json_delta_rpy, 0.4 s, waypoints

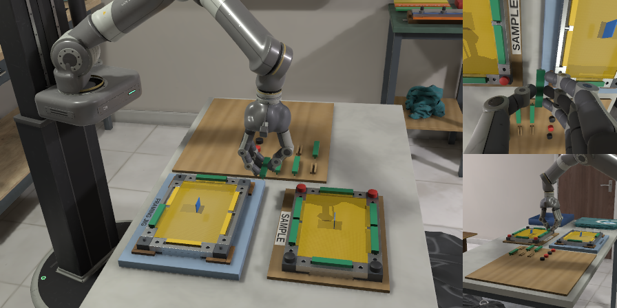R 687 -35 116, -6 -2 -100, -96 -28 6, 11, tips 0 -18 175, 30 17 178, 0 16 178, -30 16 178. Camera 1164 -1023 782, -43 75 -50, 88 48 -5

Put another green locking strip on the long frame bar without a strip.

{"arm": {"position": {"x": -30.0, "y": -75.2, "z": -22.5}, "rotation": {"roll": 0.1, "pitch": 0.5, "yaw": 0.0}, "grip": 0.00, "thumb": {"thumb_x": 0.0, "thumb_y": 10.5, "thumb_z": -3.7}, "index": {"index_x": 0.0, "index_y": -5.5, "index_z": -2.3}, "middle": {"middle_x": 0.0, "middle_y": -6.5, "middle_z": -2.4}, "ring": {"ring_x": 0.0, "ring_y": -5.5, "ring_z": -2.3}}}
